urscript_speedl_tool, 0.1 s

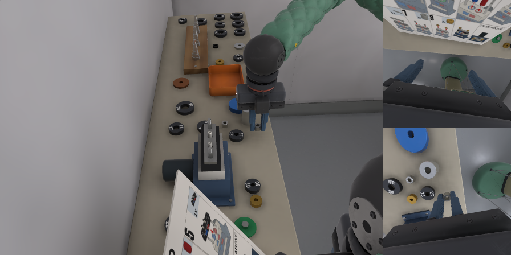R 128 587 635, 0 100 0, 100 0 -2, 17. L 135 399 117, 0 100 0, 17 0 99, 110. Camera 633, -5 67 74, 100 8 0

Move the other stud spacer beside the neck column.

speedl(in_tool([0.026, 0.017, 0.075, 0.00, 0.00, 0.00]), a=5) # right
rq_move(255) # right
speedl(in_tool([0.000, 0.001, 0.000, 0.00, 0.00, 0.00]), a=5) # left
rq_move(0) # left
